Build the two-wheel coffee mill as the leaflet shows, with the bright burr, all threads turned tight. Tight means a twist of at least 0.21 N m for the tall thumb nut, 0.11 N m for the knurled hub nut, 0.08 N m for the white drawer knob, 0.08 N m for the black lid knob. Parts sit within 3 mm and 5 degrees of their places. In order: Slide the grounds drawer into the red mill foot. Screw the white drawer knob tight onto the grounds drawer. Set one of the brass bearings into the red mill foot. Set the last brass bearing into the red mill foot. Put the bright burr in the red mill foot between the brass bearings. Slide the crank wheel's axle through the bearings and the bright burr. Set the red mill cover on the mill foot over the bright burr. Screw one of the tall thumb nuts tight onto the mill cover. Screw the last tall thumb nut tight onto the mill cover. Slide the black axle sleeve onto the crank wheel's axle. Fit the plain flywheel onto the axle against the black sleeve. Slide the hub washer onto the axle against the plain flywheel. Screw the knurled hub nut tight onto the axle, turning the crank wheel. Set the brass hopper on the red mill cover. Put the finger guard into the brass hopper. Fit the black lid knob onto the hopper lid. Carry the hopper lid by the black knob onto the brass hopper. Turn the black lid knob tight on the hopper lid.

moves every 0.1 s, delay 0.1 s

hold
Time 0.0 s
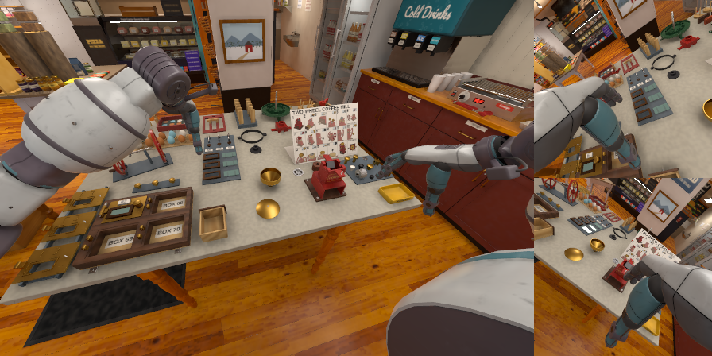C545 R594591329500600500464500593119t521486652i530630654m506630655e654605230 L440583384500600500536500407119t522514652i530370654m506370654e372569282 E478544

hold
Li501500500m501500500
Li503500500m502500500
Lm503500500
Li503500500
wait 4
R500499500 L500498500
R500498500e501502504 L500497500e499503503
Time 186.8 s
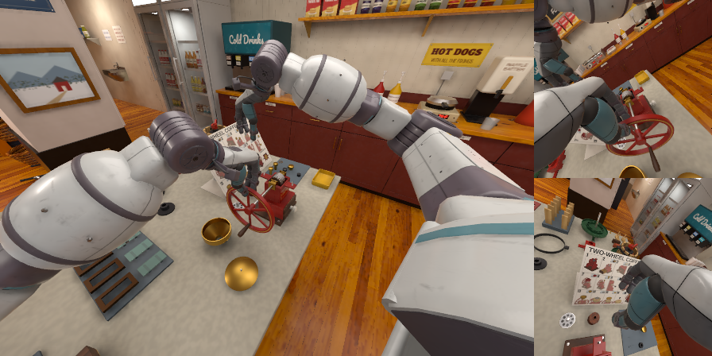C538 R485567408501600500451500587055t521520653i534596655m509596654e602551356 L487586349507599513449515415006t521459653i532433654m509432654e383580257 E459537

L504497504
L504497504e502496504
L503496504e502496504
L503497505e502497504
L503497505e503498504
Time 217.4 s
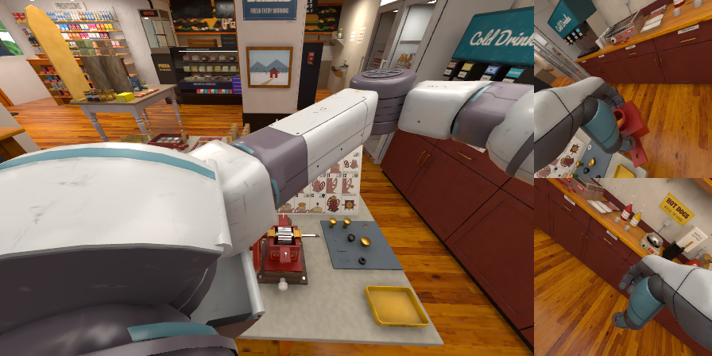C538 R670567166500600499599500510055t521520653i534596655m509596654e575551079 L638577263500600501425501434066t523484653i534398655m509398655e559527349 E572537

L536516441499495499500e538491439
L533513444500496499500e533498441
L528513450500496499500e528507446
L522510461499497499500e520508458
L515506475499498499500e512507473
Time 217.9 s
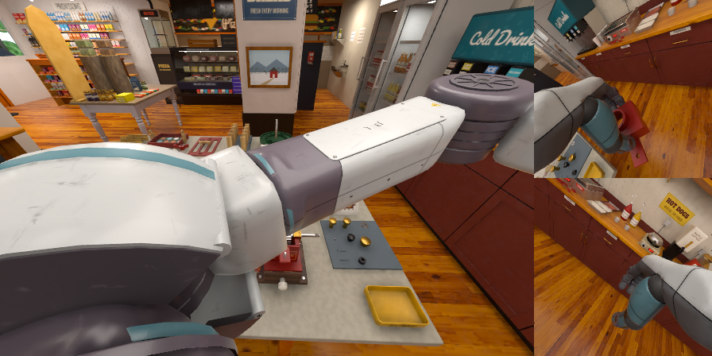C538 R670567166500600499599500510055t521520653i534596655m509596654e575551080 L655586234500600502431501428066t523484653i534398655m509398655e579527315 E572537

L507501488e506504486
L502498496t501465493e502501495
Le500500500
hold
hold
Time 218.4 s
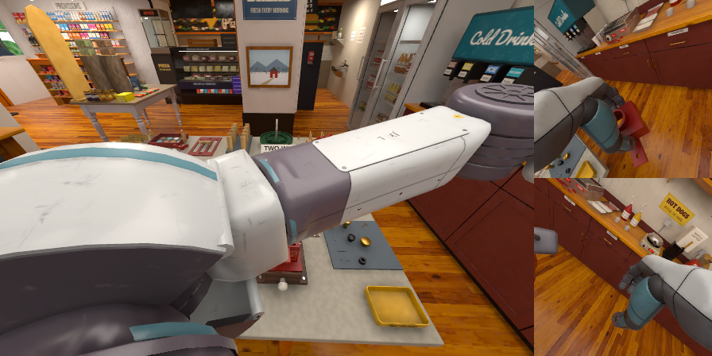C538 R670567166500600499599500510055t521520653i534596655m509596654e575551079 L657587230500600501431501428066t523484653i534398655m509398655e581528311 E572537

hold
L499496500
hold
L498495501
L498496501
hold
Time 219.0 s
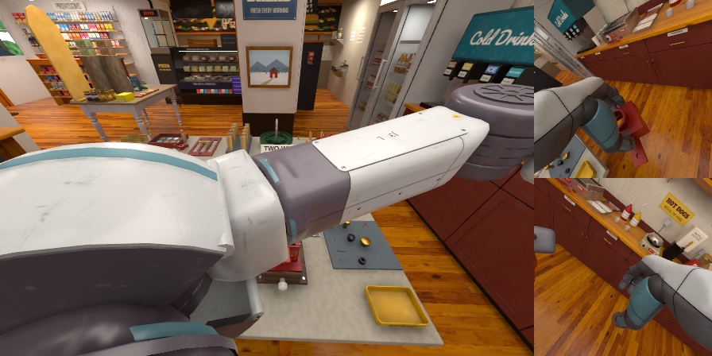C538 R670567166500600499599500510055t521520653i534596655m509596654e575551079 L657587231500600501431501428066t523484653i534398655m509398655e580528311 E572537

hold
hold
Lt500465493 B499500501
B495502507
B488506518
B478510532
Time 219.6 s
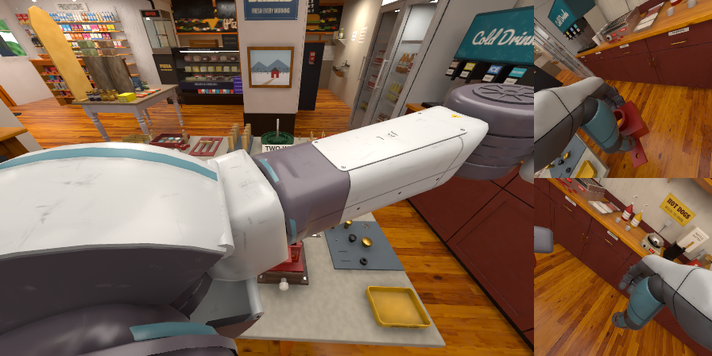C538 R670568166500600500599500510055t521520653i534596655m509596654e574551080 L656588231500600501431501428066t522484653i534398655m509398655e579528312 E572537

B469514544
B461517556
B454519565
B448521573
B444522578
